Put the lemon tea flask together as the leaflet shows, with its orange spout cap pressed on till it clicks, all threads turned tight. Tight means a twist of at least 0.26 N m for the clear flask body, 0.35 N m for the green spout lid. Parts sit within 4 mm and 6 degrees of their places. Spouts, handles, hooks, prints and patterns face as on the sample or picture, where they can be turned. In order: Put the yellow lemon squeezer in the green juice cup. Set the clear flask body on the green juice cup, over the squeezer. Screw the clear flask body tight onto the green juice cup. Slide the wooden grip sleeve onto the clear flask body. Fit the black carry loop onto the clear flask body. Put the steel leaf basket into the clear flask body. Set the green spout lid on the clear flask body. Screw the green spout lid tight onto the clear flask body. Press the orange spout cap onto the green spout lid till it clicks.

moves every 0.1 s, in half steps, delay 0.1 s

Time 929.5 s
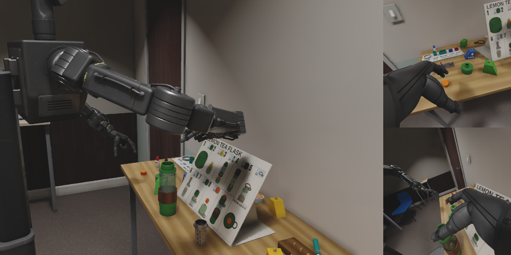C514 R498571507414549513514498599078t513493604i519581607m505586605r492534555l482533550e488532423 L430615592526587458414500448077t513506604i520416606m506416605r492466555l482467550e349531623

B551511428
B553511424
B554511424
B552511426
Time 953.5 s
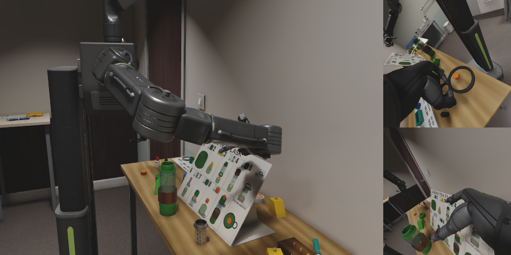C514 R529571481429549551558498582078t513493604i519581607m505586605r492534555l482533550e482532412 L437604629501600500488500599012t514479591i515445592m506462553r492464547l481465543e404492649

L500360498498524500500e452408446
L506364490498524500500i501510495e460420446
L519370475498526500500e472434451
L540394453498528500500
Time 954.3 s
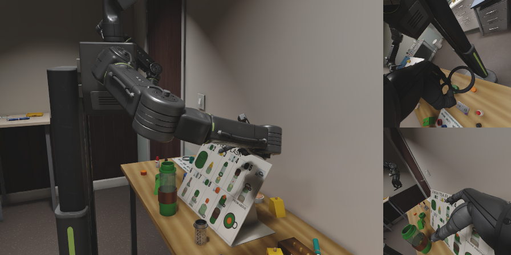C514 R529571481429549551558498581078t513493604i519581607m505586605r492534555l482533550e482532412 L449568616500600501519499598012t514478591i515445592m506462553r492464547l481465543e403477643

L594500395498522499500
L594500395498522499500e601658571
L594500393496522499500
L589498399495520497500e617760526
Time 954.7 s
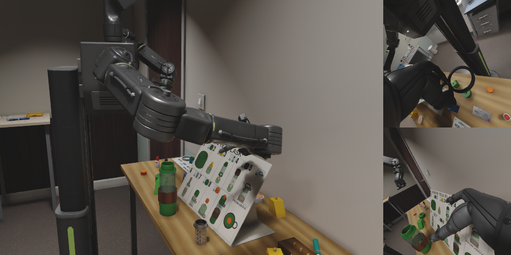C514 R530571481429549551558498581078t513493604i519581607m505586605r492534555l482533550e482532412 L466568599499600501533499594012t514478591i515445592m506462553r492464547l481465543e420502655

L580498405497516497500e626714495
L572498407499516496500e642630473
R498500499 L559498395500520498500e655570459
L548498380500522498500e658542448
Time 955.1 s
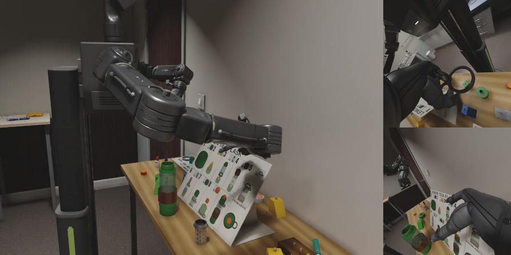C514 R529571481429549551558498582078t513493604i519581607m505586605r492534555l482533550e482532412 L480568582500600499543501590012t514478591i515445592m506462553r492464547l481465543e444531652

L528498368500524498500e656524436
L512498361500524498500e651504427
L500498360498522500500e643488417
L494498362498522500500e637472404
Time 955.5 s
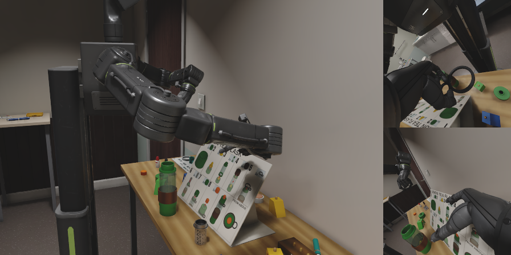C514 R530571481429549551558498582078t513493604i519581607m505586605r492534555l482533550e482532412 L485568559500600500556500583012t514478591i515445592m506462553r492464547l481465543e471534640

L490498361498522500500e629458395
L490498361498522499500e616466382
L490498361498522499500e599484370
L492500360496522501500e581498364
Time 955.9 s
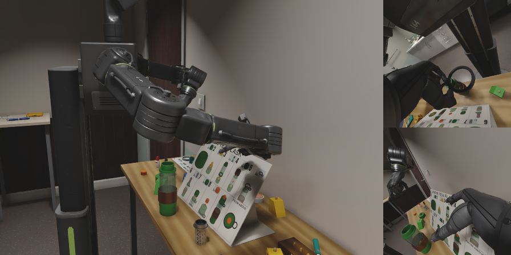C514 R530571481429549551558498582078t513493604i519581607m505586605r492534555l482533550e482532412 L485568535500600501567499575012t514478591i515445592m506462553r492464547l481465543e493528619

L490514365496524501500e567490359
L490532373496524501500e549500361
L491560401496524499500e527522387
L495584433496524499500
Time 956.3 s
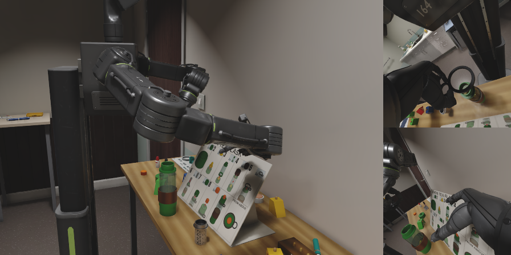C514 R530571481429549551558498582078t513493604i519581607m505586605r492534555l482533550e482532412 L484573510500600502578499562012t514478591i515445592m506462553r492464547l481465543e502528595

L496592466496520501500
L495586489496516501500
L496566499496512501500
L496550501
